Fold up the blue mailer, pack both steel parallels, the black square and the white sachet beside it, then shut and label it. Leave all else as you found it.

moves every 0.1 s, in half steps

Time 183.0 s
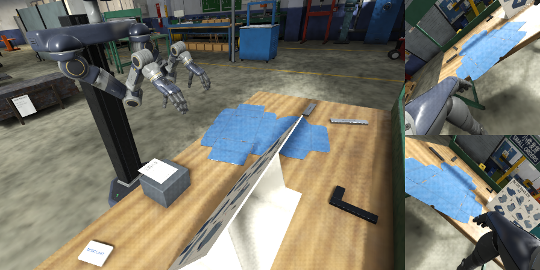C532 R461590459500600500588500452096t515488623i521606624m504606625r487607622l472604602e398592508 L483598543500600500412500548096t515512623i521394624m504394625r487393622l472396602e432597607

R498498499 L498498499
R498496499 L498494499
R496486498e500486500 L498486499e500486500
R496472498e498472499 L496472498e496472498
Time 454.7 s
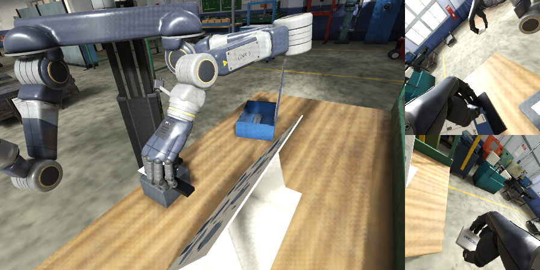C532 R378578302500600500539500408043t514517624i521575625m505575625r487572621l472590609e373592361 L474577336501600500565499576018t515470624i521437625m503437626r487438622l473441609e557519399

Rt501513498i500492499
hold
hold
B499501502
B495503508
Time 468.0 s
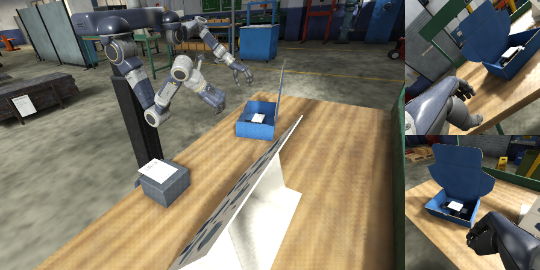C532 R505589450502583556592520466000t515541624i521551626m504550625r487551622l472552609e439599461 L550600547520597484423526558044t515483625i521424625m504423626r487424621l473421610e489525636

R432484465522500501500e478502470
R447488472517500501500e459502451
R450490475517500501500e448500446
R458492481514500502500e455500458
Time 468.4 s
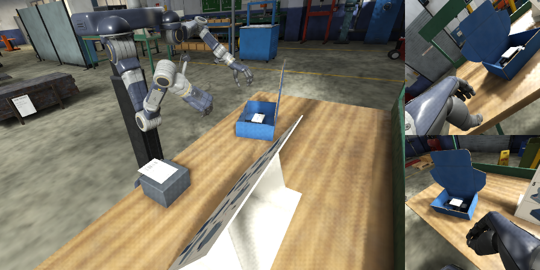C532 R495586445502576565592524469000t515541624i521551626m504550625r487551622l472552609e431599453 L550600547520597484423526558044t515483625i521424625m504423626r487424621l473421610e489525636

R478496490508500501500e479498479
hold
hold
hold
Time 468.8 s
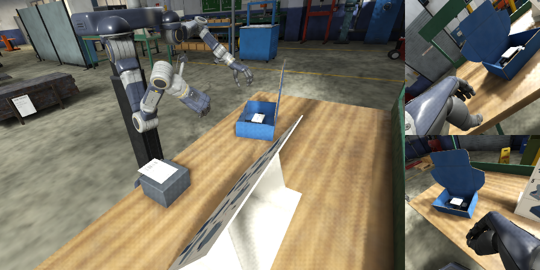C532 R492585444501573568592526470000t515541624i521551626m504550625r487551622l472552609e428599450 L550600547520597484423526558044t515483625i521424625m504423626r487424621l473421610e490525636

Ri500497499
Li500499500
Lt512494500i500490500m500497501r500499500
Lt538476494i502471497m500478503r500490501l499498499
Lt551455479i504450485m500455498r498468499l496490498
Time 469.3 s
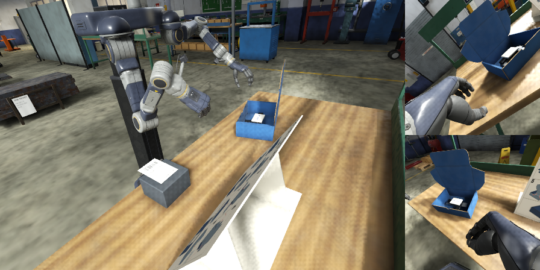C532 R492585444502573568592526470000t515541624i522551626m504550625r487551622l472552609e428599450 L550600547520597484423526558048t544468623i522402624m504408629r487416622l472419609e489525636

Lt538439463i505449476m500440483r497449489l491471489
Ri499497499 Lt502437455i503467478m501453478r497453482l490465481
Lt487458470i501486487r498472483
Lt486481487i500495494m500490491r499487489l497488489
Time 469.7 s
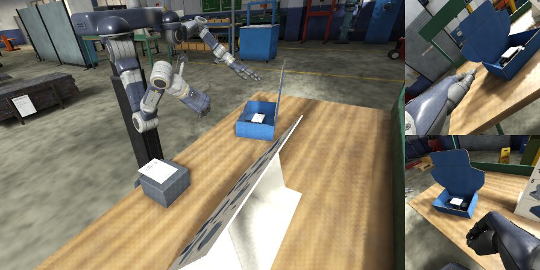C532 R492585444502573568592526470000t515541624i521551626m504550625r487551622l472552609e428599450 L550600547520597484423526558028t561399576i526361602m505352607r483362605l462383591e489525636

Lt493494496i500497496m500494493r499492492l498492493
Ri500498499 Lt496498499i501496495r499494494
Rt509506499i501508502m500504502r500501500
Rt532518492i503543502m499526508r499510503l498504501
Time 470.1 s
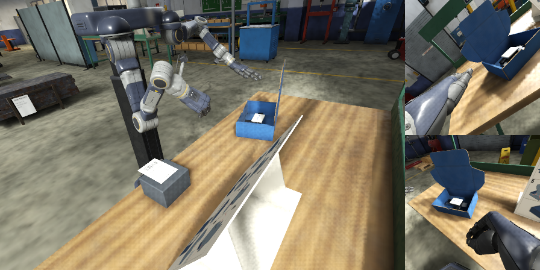C532 R492585444502573568592526470000t521545624i522558628m504553627r487552622l472553609e428599450 L550600547520597484423526558028t555396574i526360601m504347602r482355598l460378586e489525636

Rt545532479i505572487m498566502r496546504l491522502
Rt536541465i504573471m500583484r495575489l486545494 Lm500500501l500500499
Rt509544460i502546472m501568472r498570478l491555481
Rt495531470m502535477r500545474l496541479 Ll500501500
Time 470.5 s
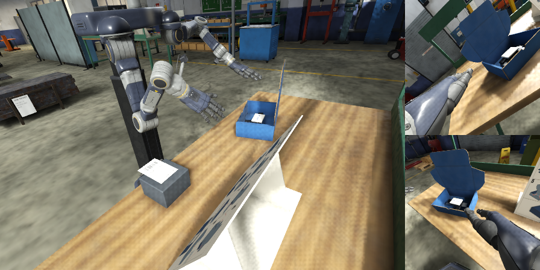C532 R492585444502573568592526470031t564594582i527636605m504644611r483632610l459606599e428599450 L550600547520597484423526558028t556396574i527360601m504347602r482355598l461379588e489525636

Rt496514485m501513488r500520483l498523483 Ll500501501
Rt494505496i500504495m500506494r500508491l502509493 Ll499497496
R500498500501502498500t496502500i500505494l502505495 L497494497
R520492494510508498500 L489472471500502500500m500500499
